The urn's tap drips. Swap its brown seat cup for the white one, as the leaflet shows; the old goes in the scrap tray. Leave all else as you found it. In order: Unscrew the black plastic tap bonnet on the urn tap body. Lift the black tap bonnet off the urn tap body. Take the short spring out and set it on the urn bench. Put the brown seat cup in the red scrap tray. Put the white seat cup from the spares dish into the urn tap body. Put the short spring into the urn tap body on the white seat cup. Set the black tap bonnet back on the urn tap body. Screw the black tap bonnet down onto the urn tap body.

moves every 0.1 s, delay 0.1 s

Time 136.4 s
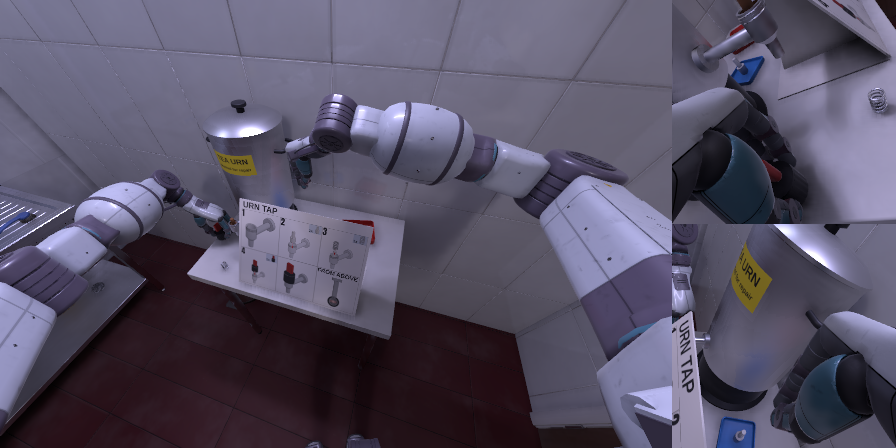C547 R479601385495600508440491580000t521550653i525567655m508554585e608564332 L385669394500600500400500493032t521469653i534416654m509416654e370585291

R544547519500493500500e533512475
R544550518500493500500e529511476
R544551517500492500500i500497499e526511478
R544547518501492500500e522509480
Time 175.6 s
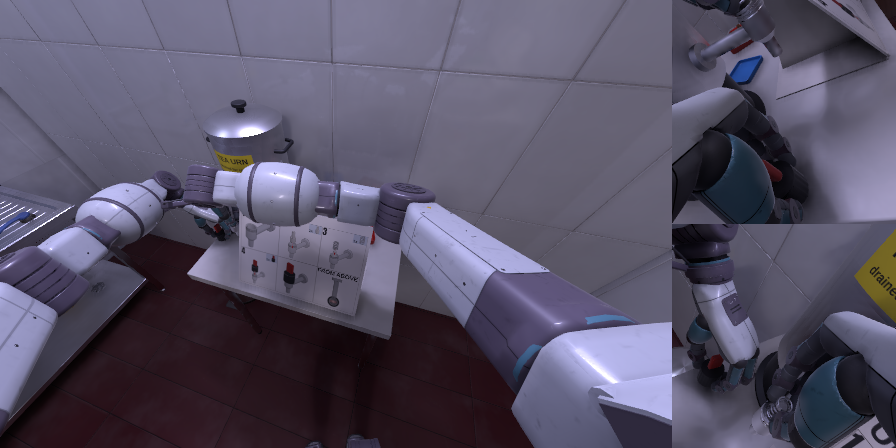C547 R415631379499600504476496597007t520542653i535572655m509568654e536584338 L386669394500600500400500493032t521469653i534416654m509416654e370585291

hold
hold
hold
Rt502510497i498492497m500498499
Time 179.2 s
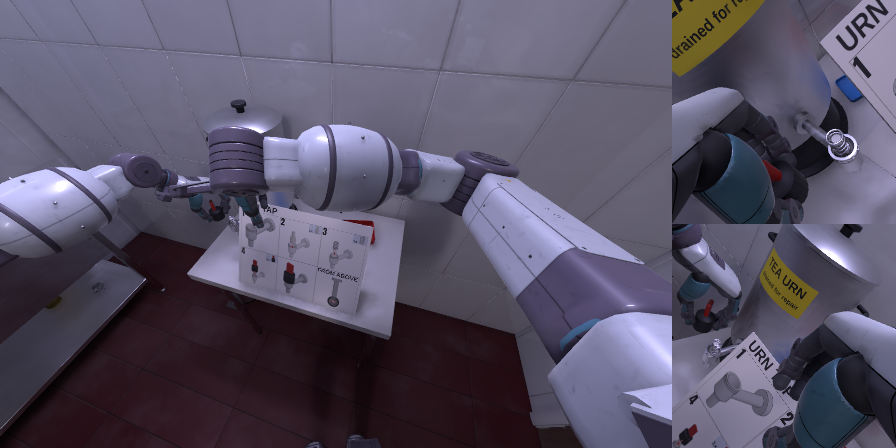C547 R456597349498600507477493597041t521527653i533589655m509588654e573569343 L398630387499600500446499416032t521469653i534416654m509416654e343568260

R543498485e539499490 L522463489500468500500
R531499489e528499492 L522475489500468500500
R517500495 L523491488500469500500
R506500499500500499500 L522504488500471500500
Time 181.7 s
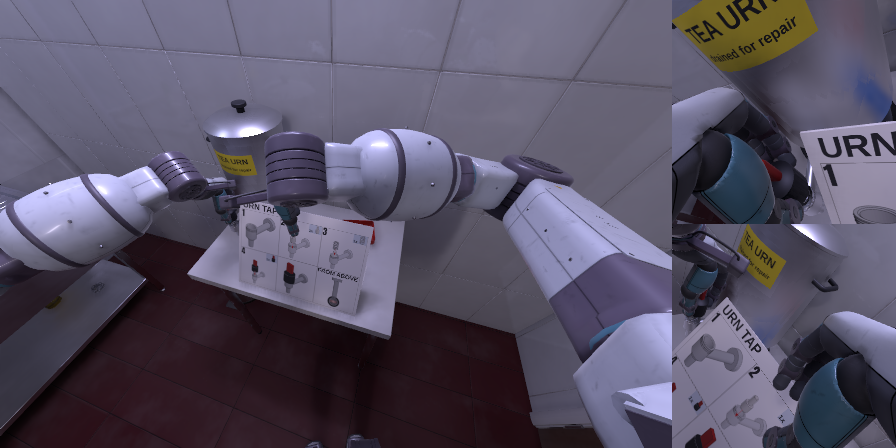C547 R475595342499600506477494597041t521527653i533589655m509588654e591569339 L414625379500600500524500403032t521469653i534416654m509416654e345573263

L500506500
L500505500
L500506500
L500505500
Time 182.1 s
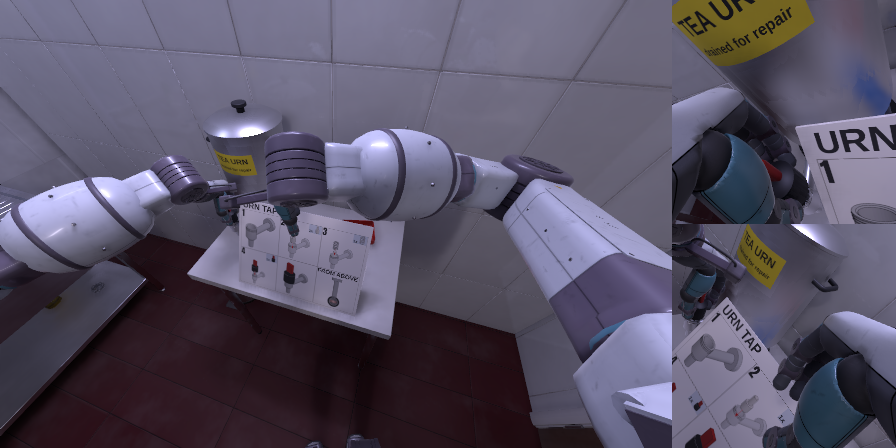C547 R475595342499600506477494597041t521527653i533589655m509588654e591569338 L414627379500600500524500403032t521469653i534416654m509416654e346574263

L500506499
L500505499
L500505500
L500505500
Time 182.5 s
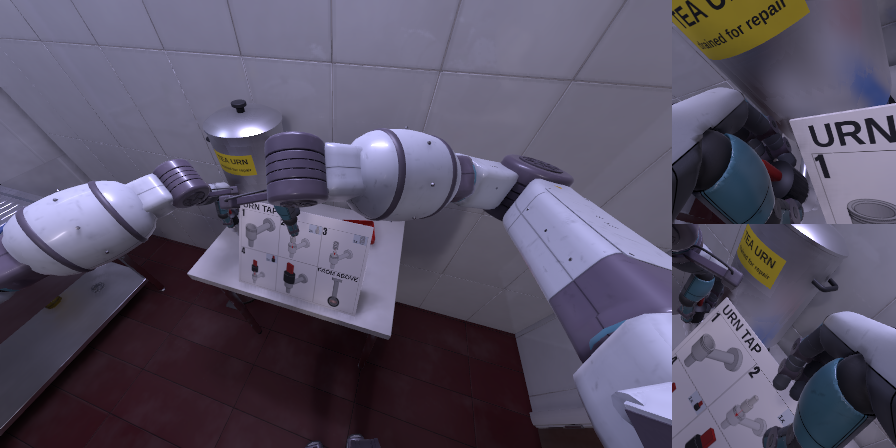C547 R475595342499600506477494597041t521527653i533589655m509588654e591569338 L414629379500600500524500403032t521469653i534416654m509417654e346575262

L500505501
L500500500
hold
L500500501
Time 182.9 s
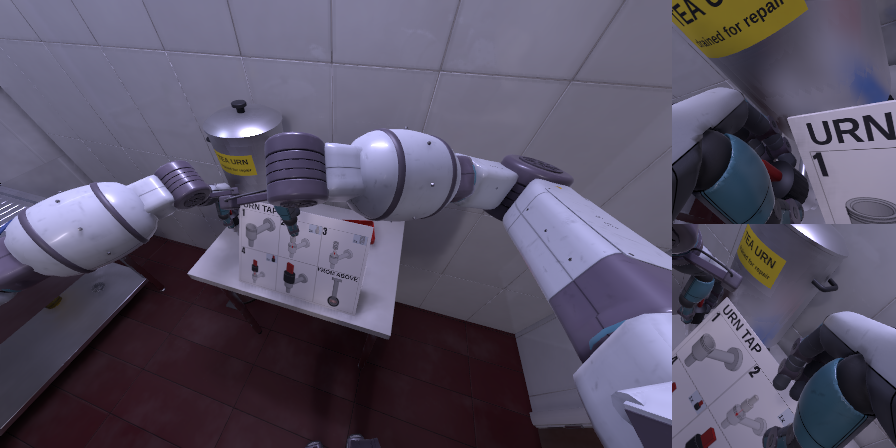C547 R475595342499600506477494597041t521527653i533589655m509588654e591569339 L414630379500600500524500403032t521469653i534416654m509417654e346575263

hold
hold
hold
L500500501500506500500
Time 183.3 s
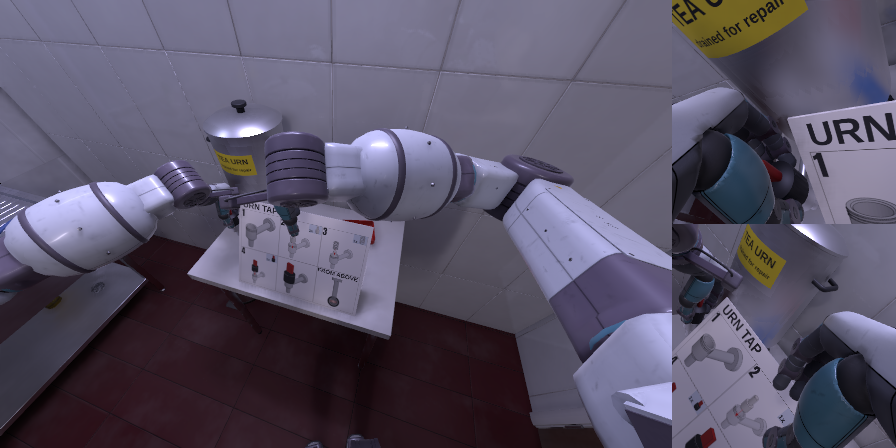C547 R475595342499600506477494597041t521527653i533589655m509588654e591569339 L414630379500600500524500403032t521469653i534417654m509417654e346575263

L500500501500513500500
L500500501500522499500
L500501501500530499500
L500501501500535499500e491483492
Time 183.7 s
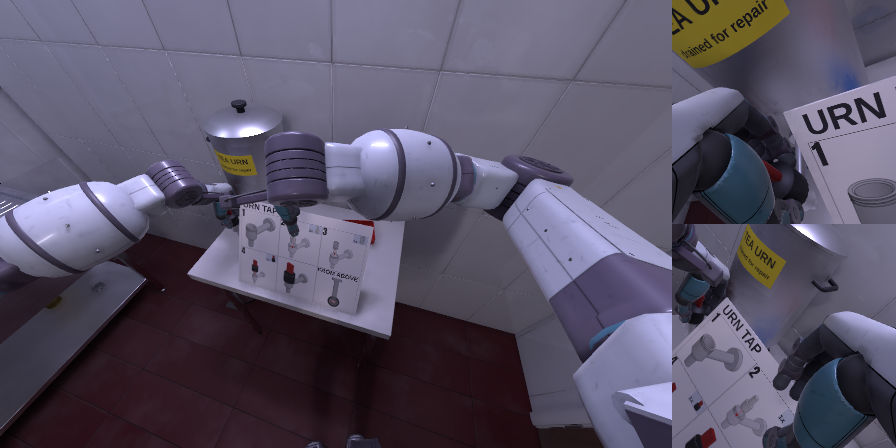C547 R475595342499600506477494597041t521527653i533589655m509588654e591569339 L414630379500600500503500400032t521469653i534417654m509417654e344574260

L500501501500536499500
L500500501500535499500
L500499501500530499500
L500497501500524499500t501479495m500507498e501494505
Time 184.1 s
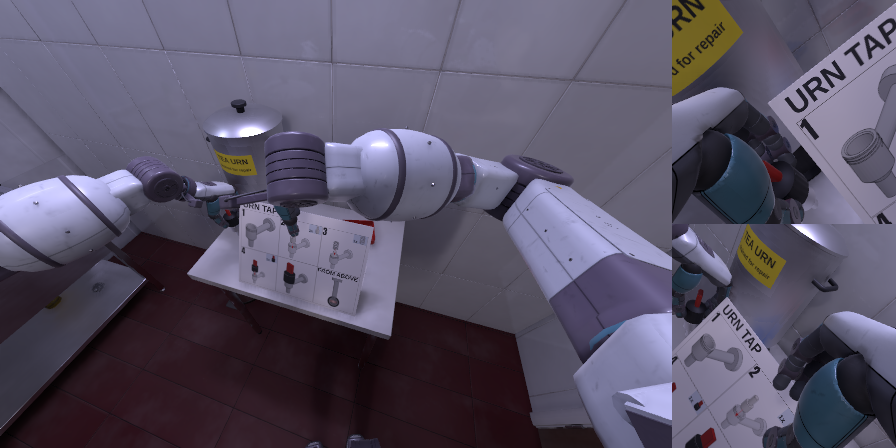C547 R475595342499600506477494597041t521527653i533589655m509588654e591569339 L414630379499600500455500411032t522469653i534417654m509417654e342568258

L500497501499514499500
hold
L501497501500501499500
hold
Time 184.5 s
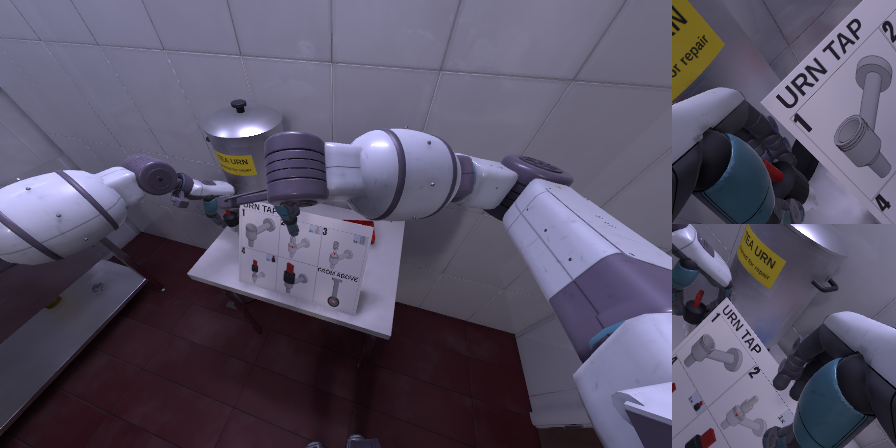C547 R475595342499600506477494597041t521527653i533589655m509588654e591569338 L414630379500600500441500419033t521469653i534417654m509417654e342567259

hold
L501498501500499500500t501488498i499506499m500504499
L501499500500498500500t500499500i500501500m500501500
L500500500500497500500t500501500i500499500m500499500
L500501500500495500500
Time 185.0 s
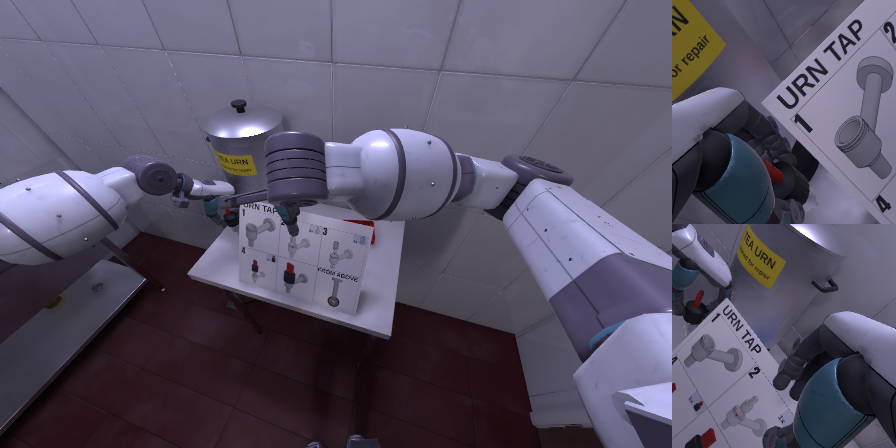C547 R475595342499600506477494597041t521527653i533589655m509588654e591569339 L414630379500600500442500419034t521471654i534416655m509417655e342567259

L500501500500491500500i500499500m500499500
L500501499500486500500t501500500i500499500m500499500
L501501499500476501500t501504500i500495500m500496500e502514495
L502501499500467501500t501506500i500493500m500493500e507530496
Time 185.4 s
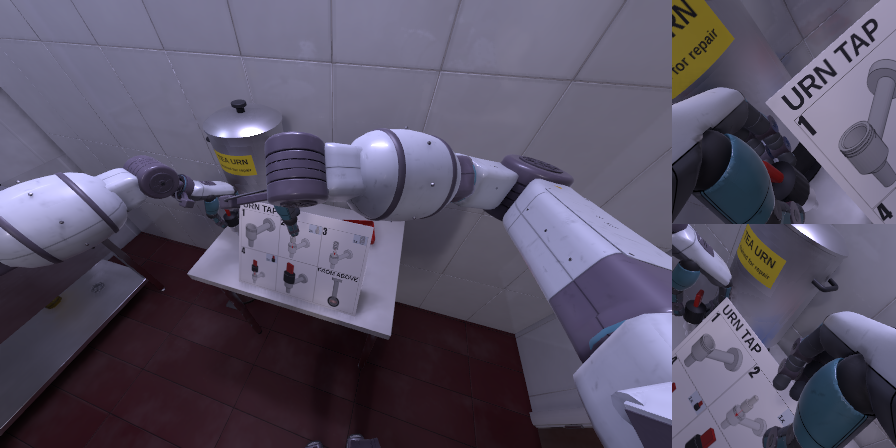C547 R475595342499600506477494597041t521527653i533589655m509588654e591569338 L414630379500600500452500412037t521472654i534415655m509415655e342567258

L502501500500460501500t500505500m500493500e514544499
L500501501500454501500t500502500m500496500e523555505
L500499501501450501500e529551515
L500501500501453502500t500499500
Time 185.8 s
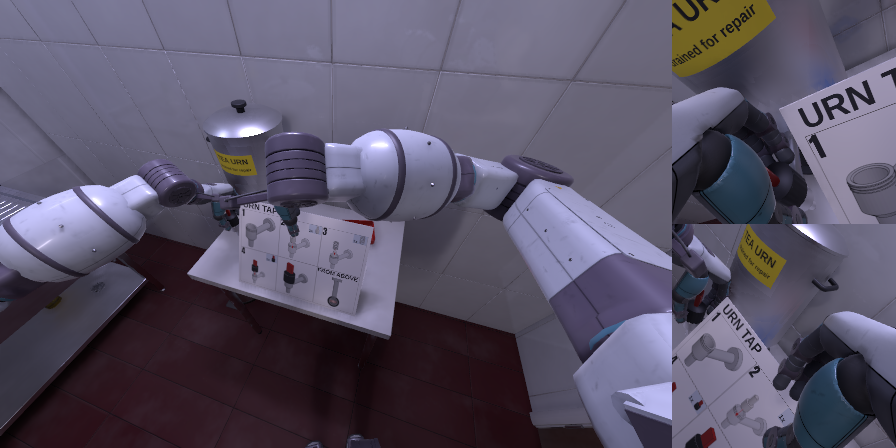C547 R475595343499600506477494597041t521527653i533589655m509588654e591569339 L414630379502600499512499401049t522477654i534408655m509408655e350588260

L500500500500462502500
L501499500500477502500
hold
hold
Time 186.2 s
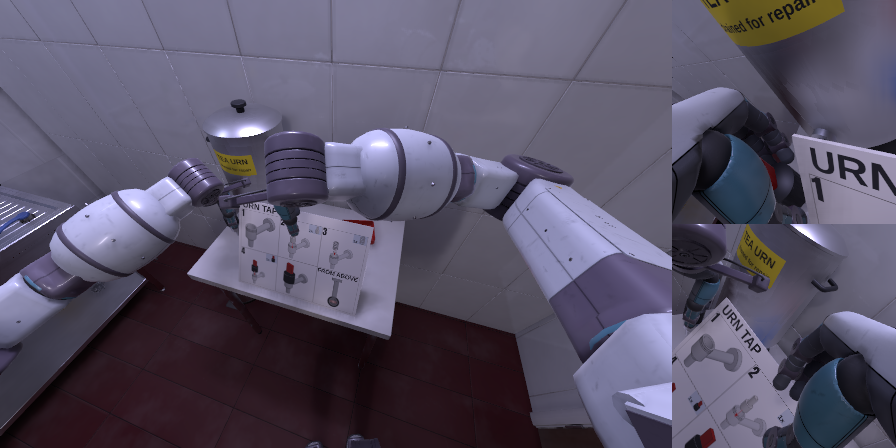C547 R475595342499600506477494597041t521527653i533589655m509588654e591569338 L414630379502600501553500415048t522476654i534408655m509408655e356594265

hold
hold
Lt500496500i500503500m500503500
Lt500494500i500505500m500505500
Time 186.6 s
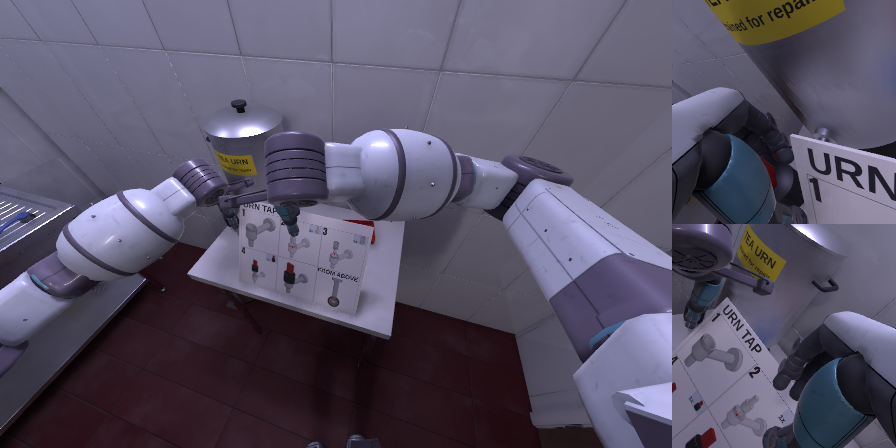C547 R475595342499600506477494597041t521527653i533589655m509588654e591569338 L414630379500600500554500416047t522475654i534408655m509408655e356594266

L500500500499501500500i500505500m500505500
Lt499495500i500505500m500505500
L499500500500502500500t499495500i500505500m500505500
L499500500500502500500t499500500i500505500m500505500
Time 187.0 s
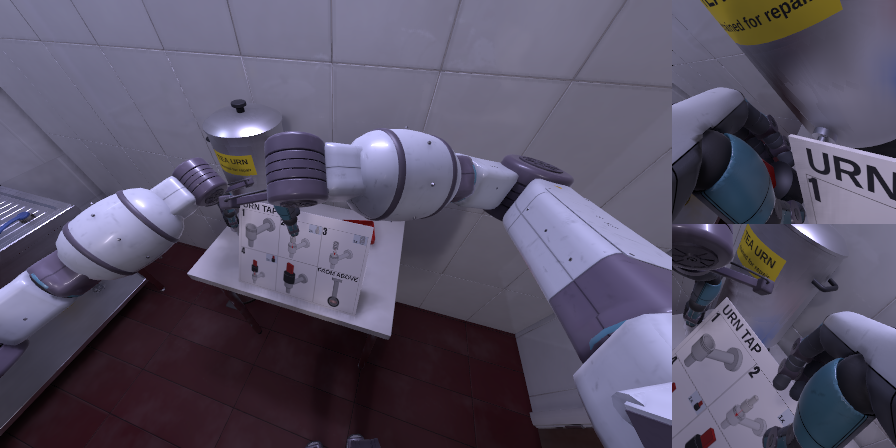C547 R475595342499600506477494597041t521527653i533589655m509588654e591569338 L414630379500600499553499415036t522470654i534414655m509414655e356594266

L499500500500504500500t500498500i500501500m500501500
L500501500500508500500t500490498i499504499m500504498
L500501500500521500500t501481495i499507498m500507497
L500501500500534500500t501476493i499510497m500510496e480481480
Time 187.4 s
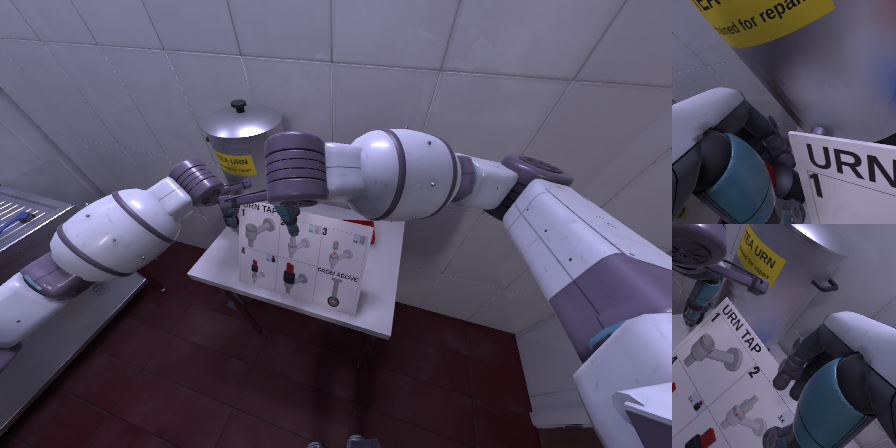C547 R475595342499600506477494597041t521527653i533589655m509588654e591569338 L414630379500600499540500408033t522469654i534417655m509415654e354592263

L499500500500542499500e476471479
L499500500500545498500t501478494
L499500500500544498500m499510497
L499500500500542498500
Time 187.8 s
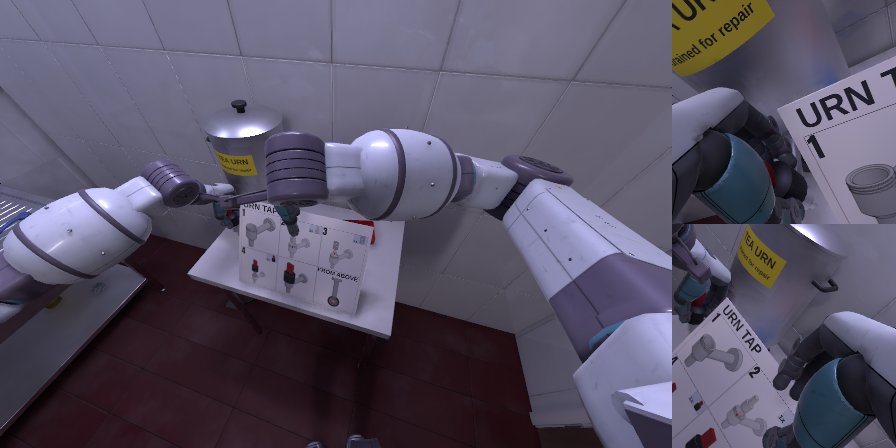C547 R475595343499600506477494597041t521527653i533589655m509588654e591569339 L414630379499600499489499401032t522468653i534417654m509416654e347584258

L499500501500541498500
L499500501500533498500
L499500501500518499500e500495505
hold
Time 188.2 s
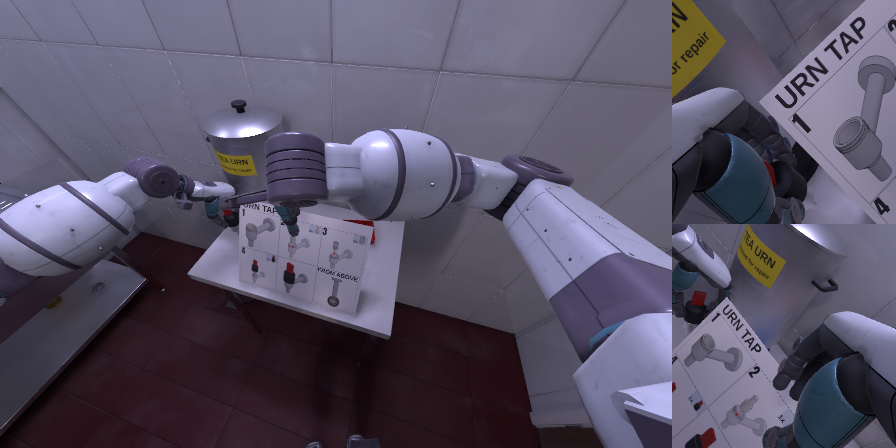C547 R475595343499600506477494597041t521527653i533589655m509588654e591569339 L414630378500600500441500419032t523468653i534417654m508416654e345580257

hold
L500500500500500500500
hold
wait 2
L500500500
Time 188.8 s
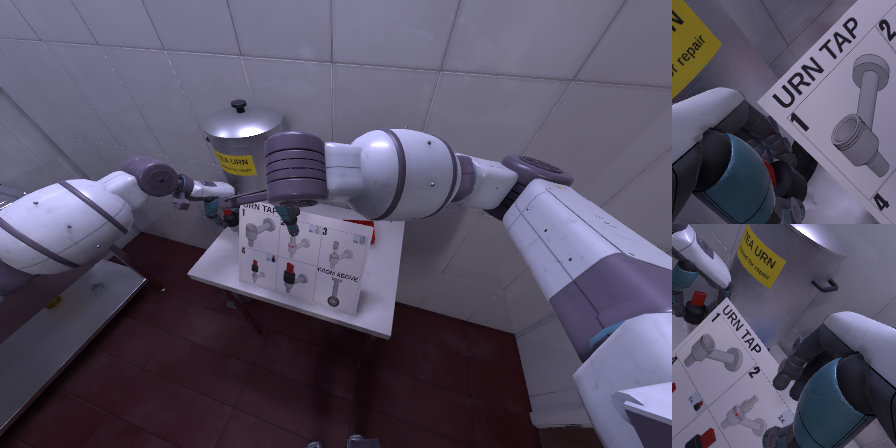C547 R475595342499600506477494597041t521527653i533589655m509588654e591569339 L414630378500600500441500419032t523468653i534417654m508416654e345579257

Lt499479494
hold
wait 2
L500500501500499500500t500489498i499505499m500505499
L499500502499498500500t501500500i500501500m500501500
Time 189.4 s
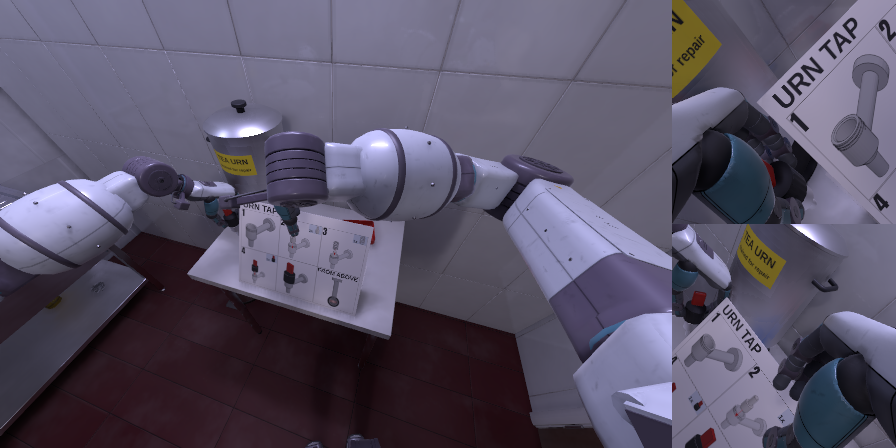C547 R475595342499600506477494597041t521527653i533589655m509588654e591569339 L414630378500600500441500419032t522468653i534417654m508416654e345579257

L499500502499497500500t500501500i500499500m500499500
L499500501500495500500
L499500501500491500500i500499500m500499500
L500500500500486500500t500500499i500499500m500498500
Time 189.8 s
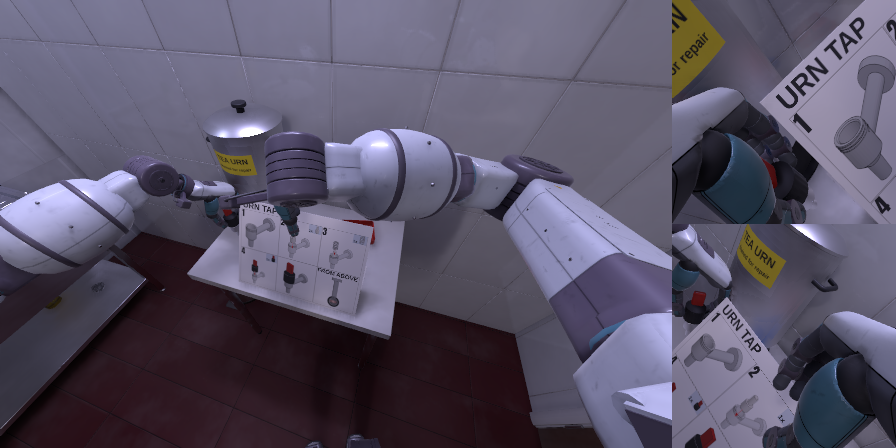C547 R475595342499600506477494597041t521527653i533589655m509588654e591569338 L414630379500600500444499417036t523471654i534416654m508415654e345579257

L501500500500475500500t500504500i500495500m500495500e505519495
L502500500501464501500t499506500i499492500m500494500e515540495
L502501500501456501500i499494500e527556499
L501499500501450501500t499502500e532550509
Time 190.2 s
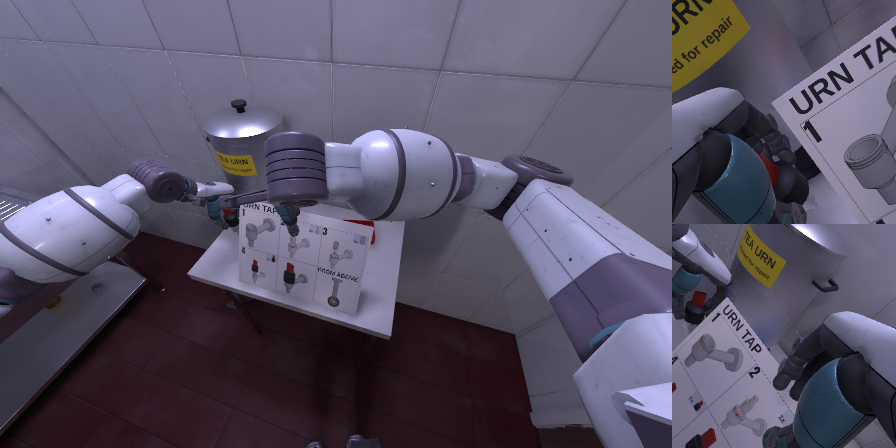C547 R475595342499600506477494597041t521527653i533589655m509588654e591569338 L414630378500600499474499403044t522474653i534411655m508410655e348586256

L500500500500449501500
L501500500500456502500
L501500501500467502500
L501499500500481502500
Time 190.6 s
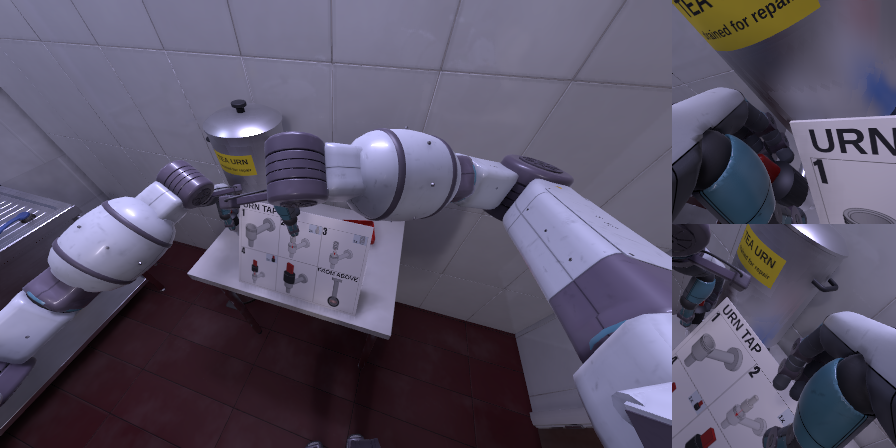C547 R475595342499600506477494597041t521527653i533589655m509588654e591569338 L414630379502600500544499410048t521476653i533408655m508408655e361604262

hold
hold
hold
Lt500499500
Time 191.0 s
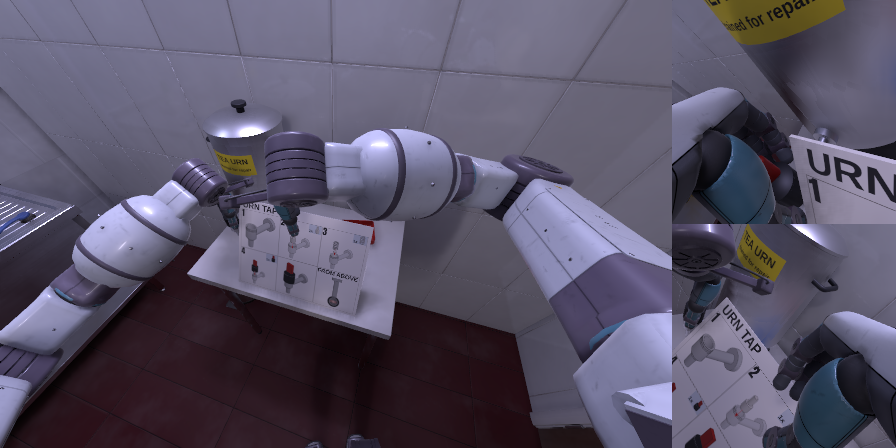C547 R475595342499600506477494597041t521527653i533589655m509588654e591569339 L414630379500600500554500416048t521476653i533408655m508408655e363605264

L500501501t500495500i500504500m501504500
Lt500494500i500505500m501505500
L500500500500501500500t500495500i500505500m500505500
Lt500496500i500505500m500505500
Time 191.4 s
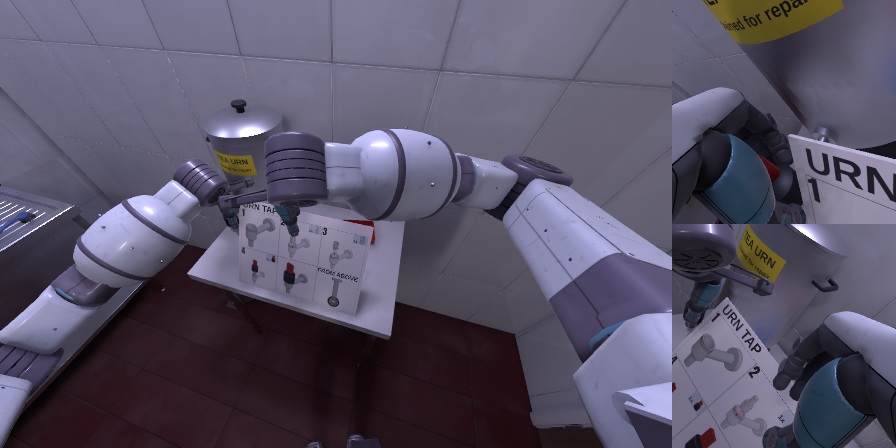C547 R475595342499600506477494597041t521527653i533589655m509588654e591569338 L414630379500600500554500416040t521472653i533412655m509412655e363605264

L499500500500502500500t500501500i500505500m500505500
L500500500500502500500i500505500m500502500
L500500500500504500500t500498500i501500500
L500500500500509500500t500489498i500502499m500504498
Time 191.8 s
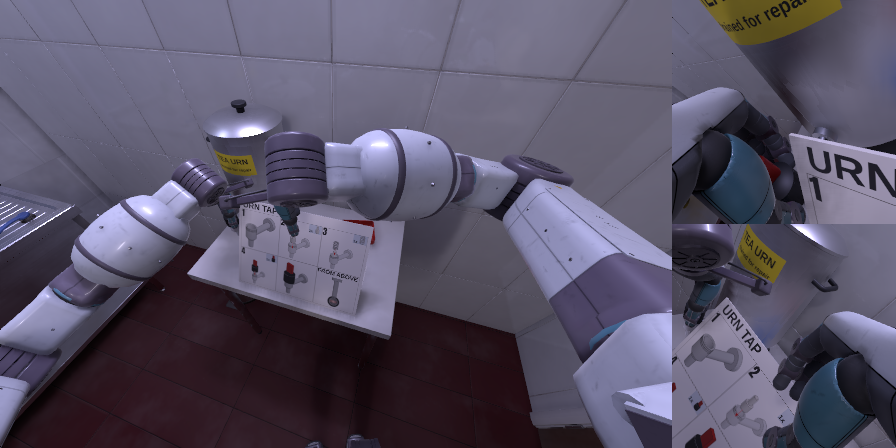C547 R475595342499600506477494597041t521527653i533589655m509588654e591569338 L414630379500600500552500414037t522472653i534416655m509415655e362605264

L500501499499521500500t501482496i499507498m500508497
L500501499499534500500t501478494i498510497m499510496
L499500500500543499500e472472480
L499500500500546498500m500511497e472467483
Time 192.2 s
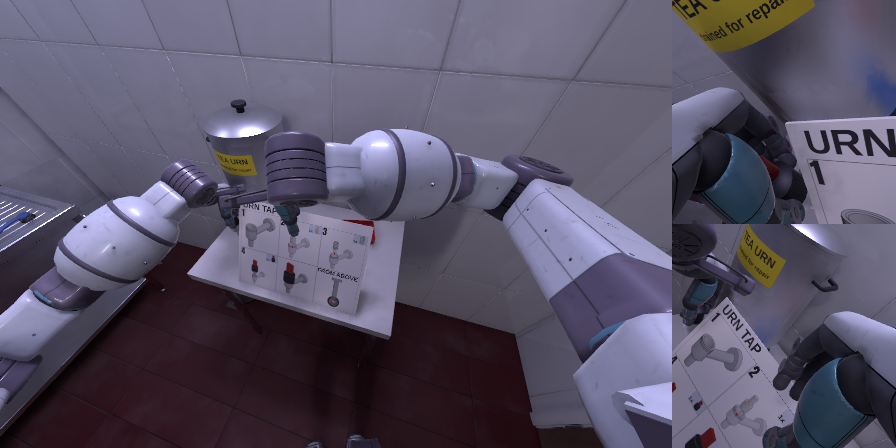C547 R475595342498600506477494597041t521527653i533589655m509588654e591569339 L414630379499600499520499402032t522469653i534417654m509416654e355598258

L499500500500546498500i499509498
L499500500500545498500
L499500501500543498500
L499500501500531498500
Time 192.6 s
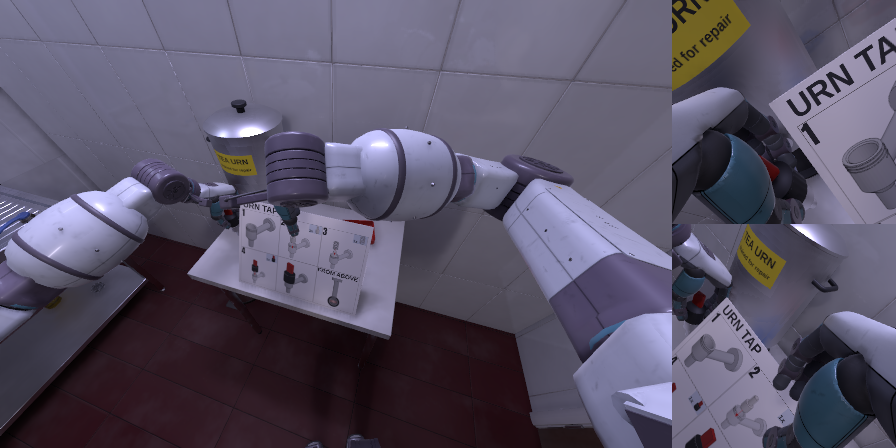C547 R475595342499600506477494597041t521527653i533589655m509588654e591569339 L414630379498600500465499406032t522469653i534417654m509416654e349591256

hold
hold
hold
Lt499486497i499506499m500507498
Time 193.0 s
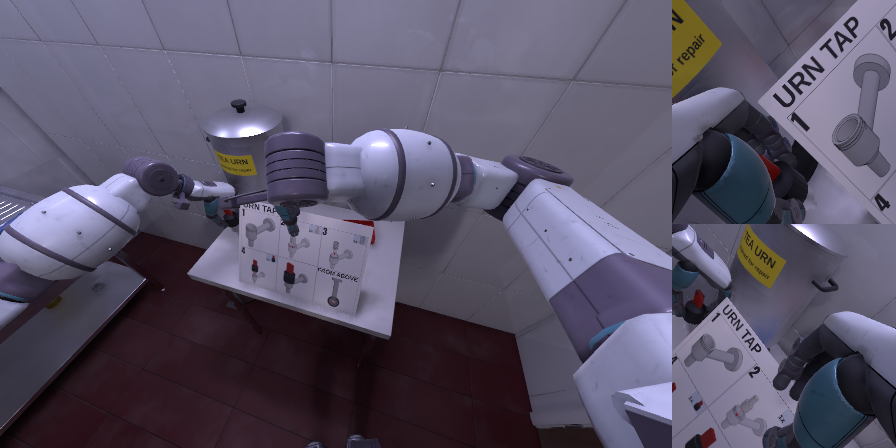C547 R475595342499600506477494597041t521527653i533589655m509588654e591569339 L414630379500600500441500419032t523469653i534417654m509416654e349589257

L500500501499499500500t500497500i500501500m500502500
L499500501499497500500t500501500i500499500m500499500
L499500500500495500500
L499500500500491500500t500500499i500499500m500499500
